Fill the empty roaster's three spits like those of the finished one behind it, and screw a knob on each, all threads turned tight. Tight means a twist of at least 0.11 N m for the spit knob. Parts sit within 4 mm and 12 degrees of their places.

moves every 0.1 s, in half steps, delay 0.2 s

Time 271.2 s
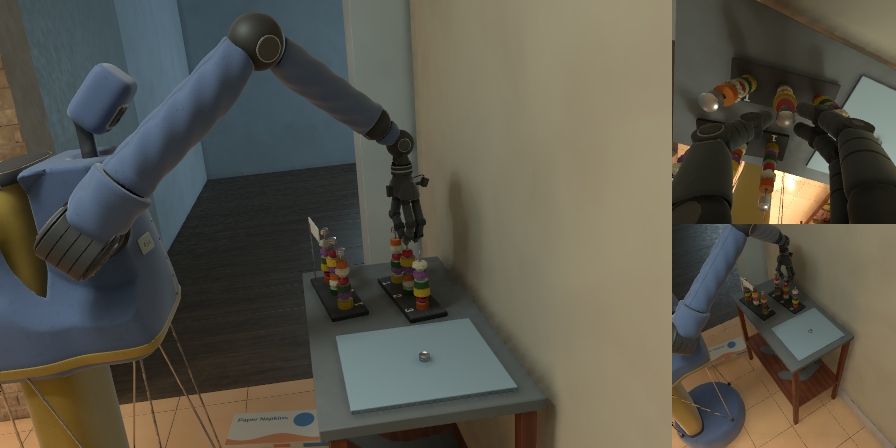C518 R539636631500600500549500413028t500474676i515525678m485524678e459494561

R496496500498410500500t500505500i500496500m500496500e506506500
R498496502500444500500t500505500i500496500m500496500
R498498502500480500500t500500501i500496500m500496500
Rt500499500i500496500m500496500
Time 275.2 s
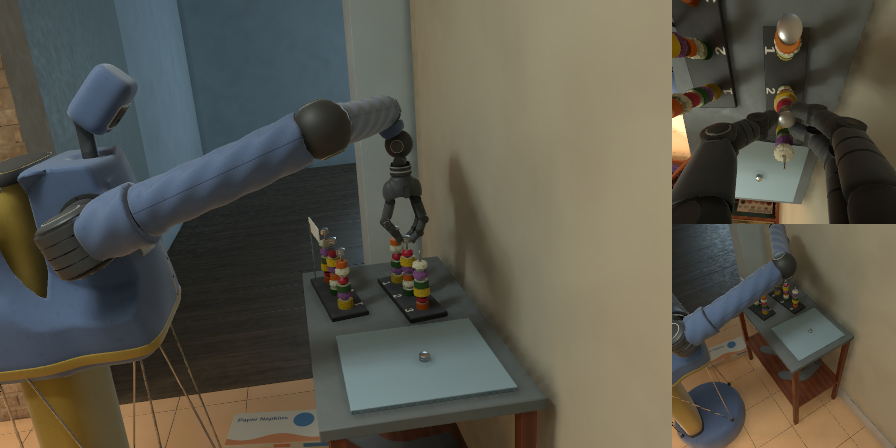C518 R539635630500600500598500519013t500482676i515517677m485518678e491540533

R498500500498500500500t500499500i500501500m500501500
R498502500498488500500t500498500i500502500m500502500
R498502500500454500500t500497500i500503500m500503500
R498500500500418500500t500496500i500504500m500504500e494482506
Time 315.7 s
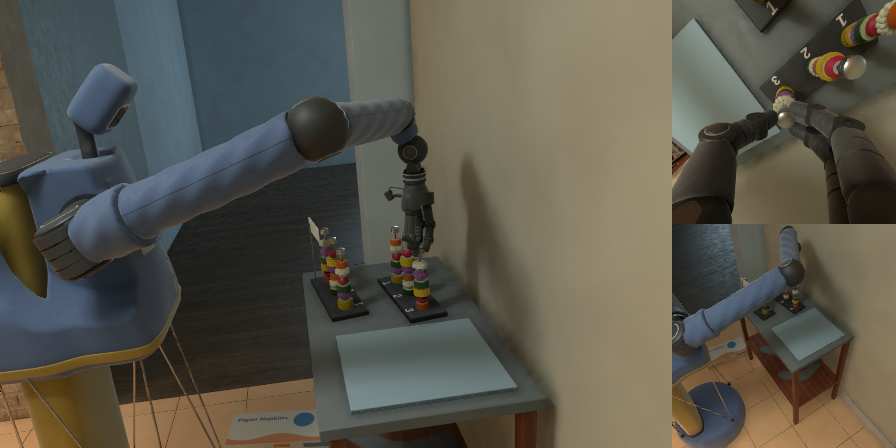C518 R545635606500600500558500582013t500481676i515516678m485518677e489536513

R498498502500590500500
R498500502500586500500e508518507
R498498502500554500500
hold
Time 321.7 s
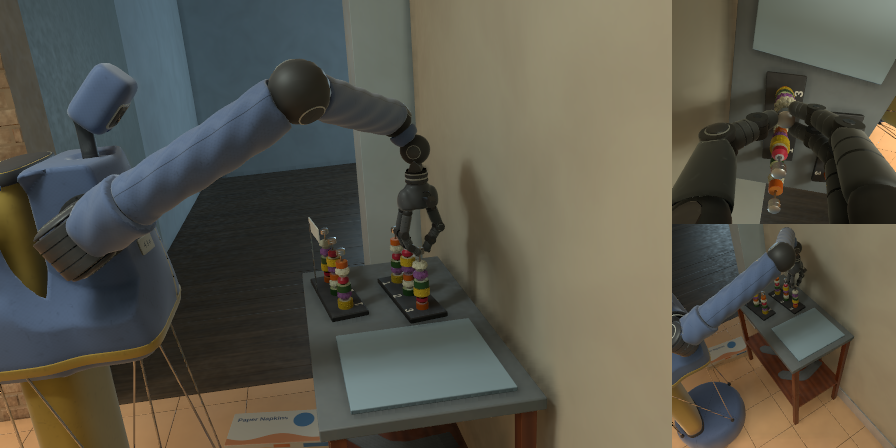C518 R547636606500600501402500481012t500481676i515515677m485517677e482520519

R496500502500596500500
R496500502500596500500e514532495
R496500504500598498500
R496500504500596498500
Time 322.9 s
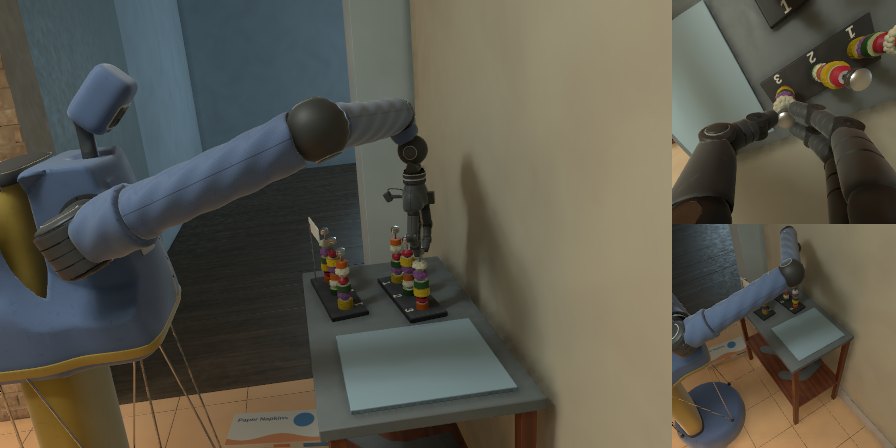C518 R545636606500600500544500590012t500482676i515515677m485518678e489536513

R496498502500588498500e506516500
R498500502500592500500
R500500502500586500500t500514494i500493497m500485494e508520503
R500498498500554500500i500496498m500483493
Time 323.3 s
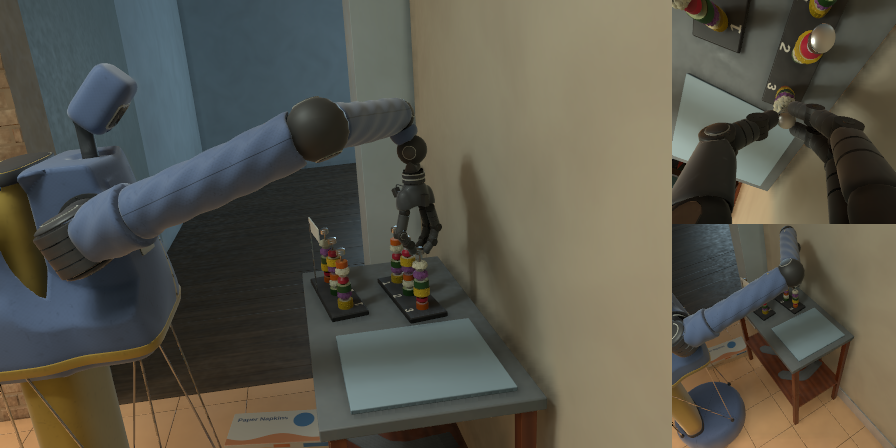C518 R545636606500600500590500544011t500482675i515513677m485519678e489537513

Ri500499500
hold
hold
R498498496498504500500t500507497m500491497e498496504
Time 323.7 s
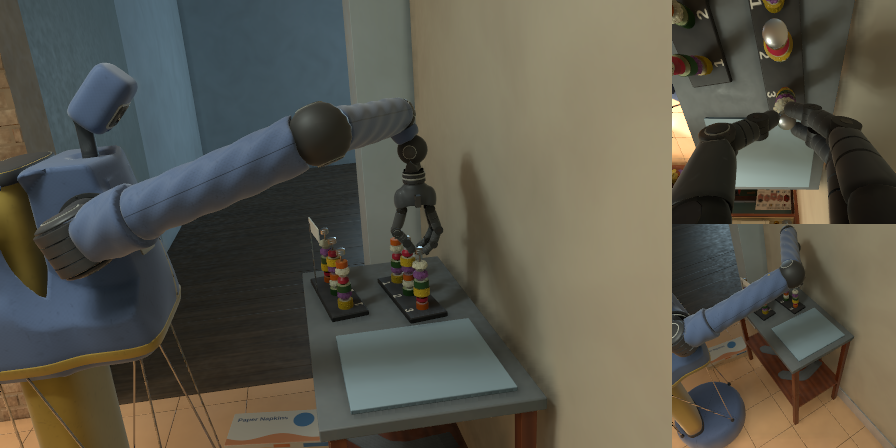C518 R545636607500600500600500505010t500483675i515509675m485520678e490539513

Rt500499500i500500499m500499500e496488506
Rt500498500i500502500m500501500e495486508
R498494496500498500500t500497500i500503500m500502500e491476507
R498476496t500497500i500505501m500503500e485462507
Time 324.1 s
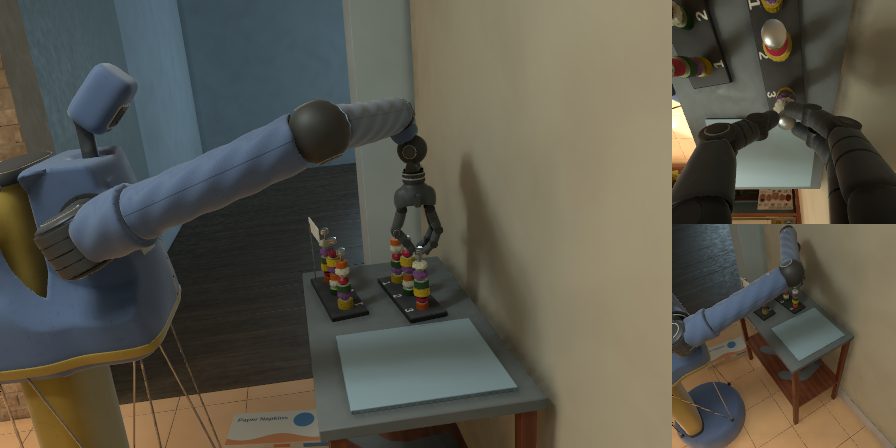C518 R545636607500600500600500503011t500482675i515509675m485521678e490538513

R496454496t500492501i500515502m500507500e477444512
R488438497t500483501i500522502m500515500e469428514
R480436505500498498500t500477501i500528502m500522500e463422517
R478452506498490498500t500482501i500522501m500516500e467432520
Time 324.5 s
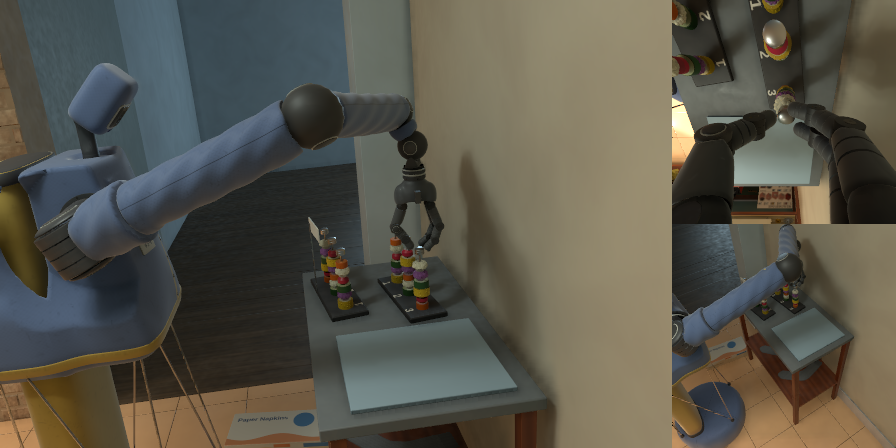C518 R545631606500600500600500504021t500477675i515516676m485525678e486528514

R480470505496480500500e477456518
R480480505496474500500t500496500e485474511
R478482504496468498500e487480507
R472480504496466498500e485476507
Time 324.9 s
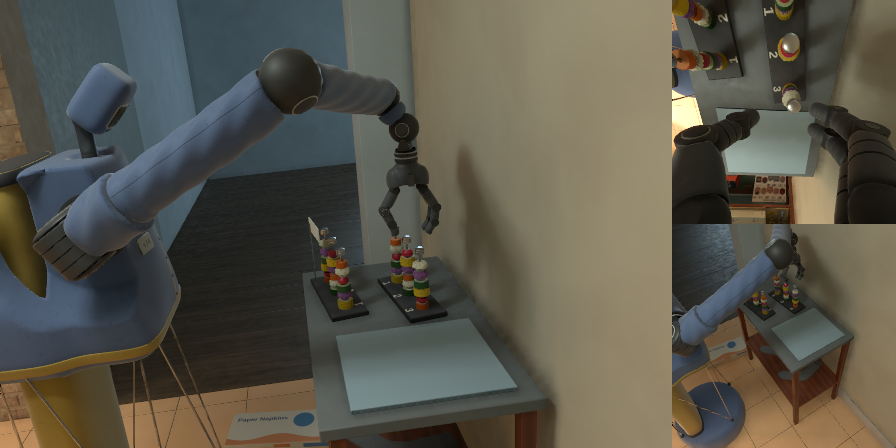C518 R541621607501600499599499512067t500455677i515543678m485545678e478513518

R466480506494466498500
R464480506494466498500
R461480507496466498500
R462482505496466498500
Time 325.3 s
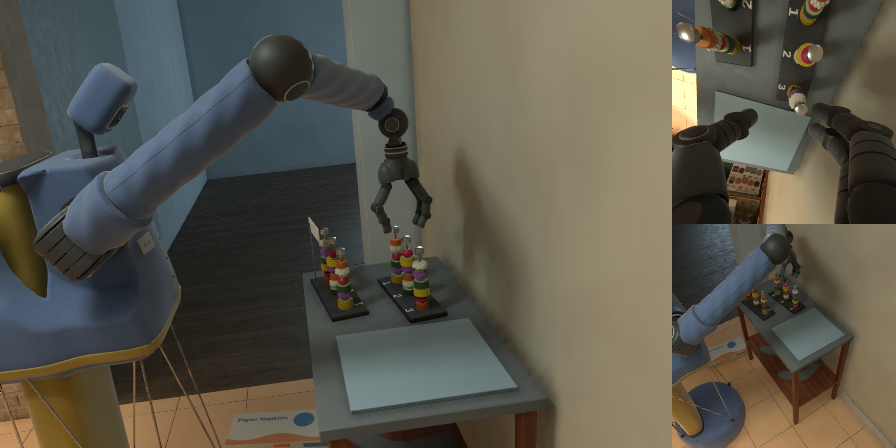C518 R535617607503600496593498537070t500453677i515545678m485546678e474507518

R462480505494466498500
R461480507494466498500e479472507
R461480507496466498500e478472504
R462482505496466500500
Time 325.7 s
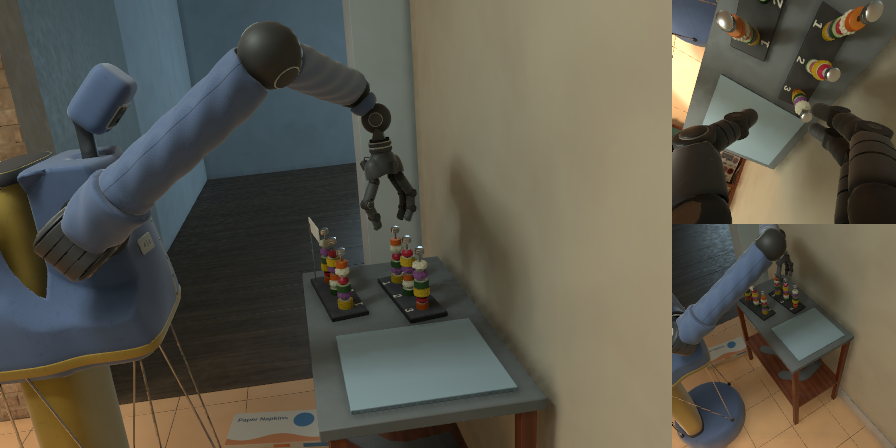C518 R527614608507600494580498560070t500453677i515545678m485546678e470501518

R464482506494466500500
R468484506496472498500
R474486504498478498500
R486492503498488500500
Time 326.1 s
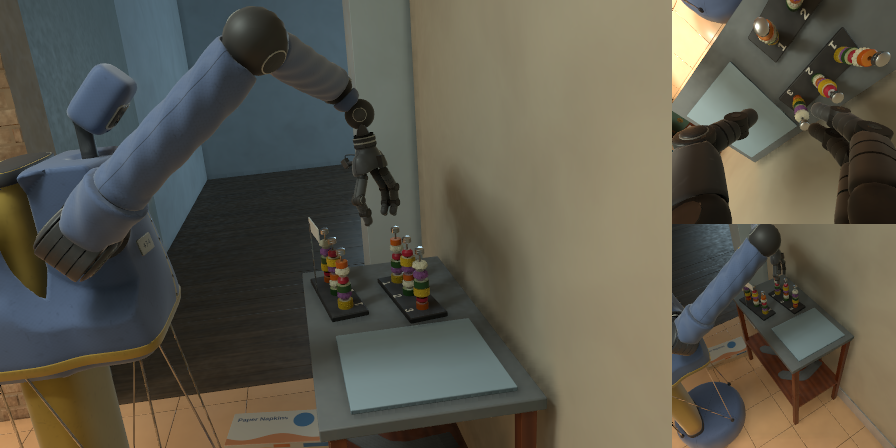C518 R519610609510599493561499579070t500453677i515545678m485546678e465494518

hold
hold
R498498502
hold
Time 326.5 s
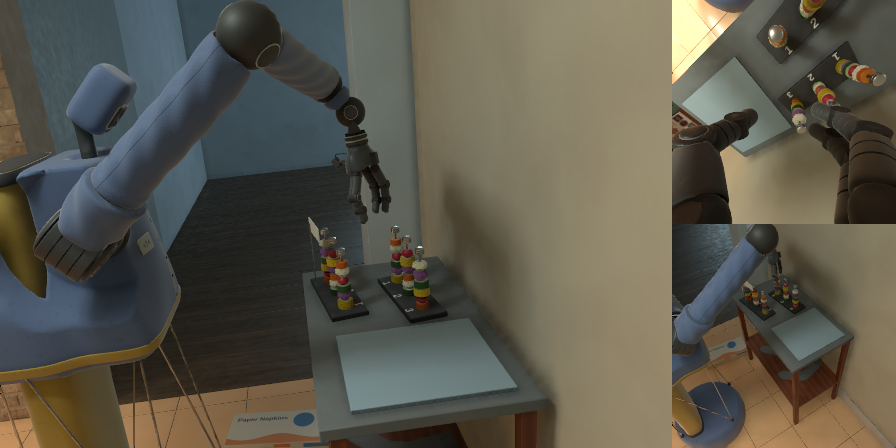C518 R516608609512599493552500585070t500453677i515545678m485546678e463492517

hold
hold
hold
hold
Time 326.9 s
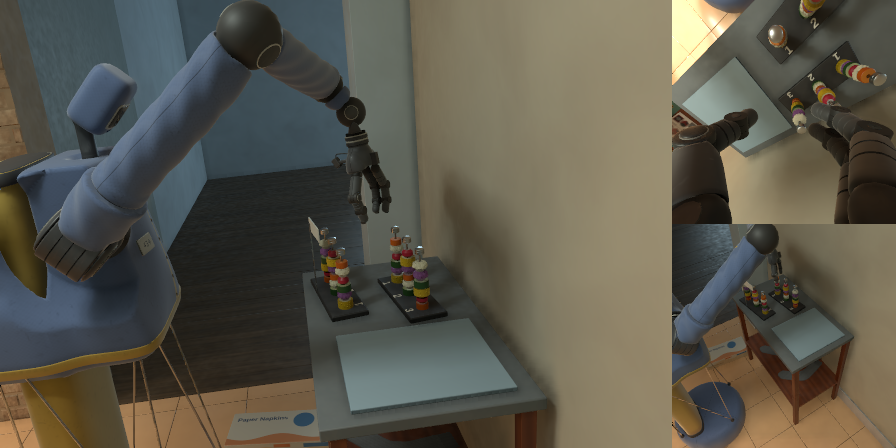C518 R516608609512599493553500585070t500453677i515545678m485546678e463492517

hold
hold
hold
hold
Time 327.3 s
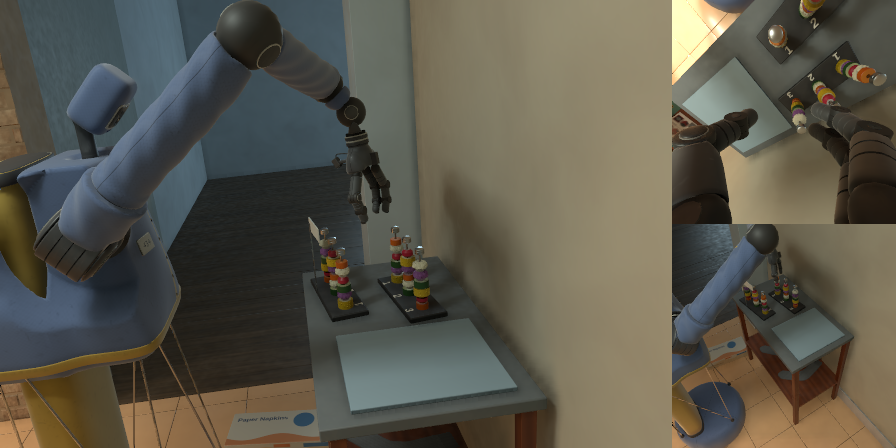C518 R516608609512599493553500585070t500453677i515545678m485546678e463492517

hold
hold
hold
hold
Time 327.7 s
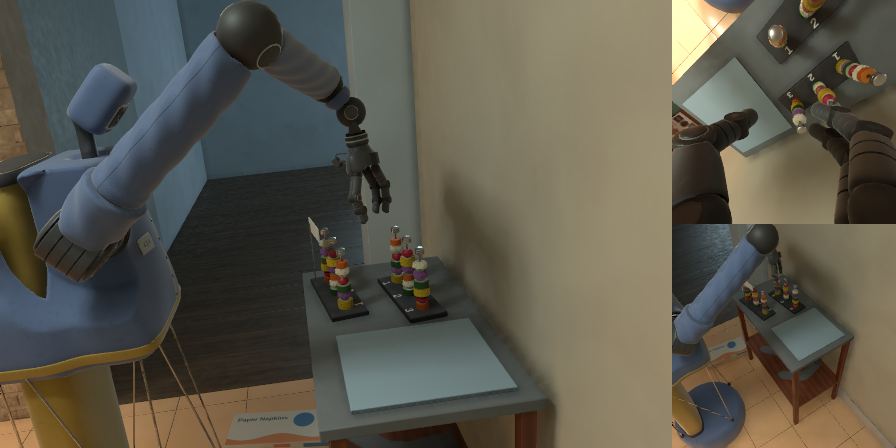C518 R516608609512599493553500585070t500453677i515545678m485546678e463492517

done
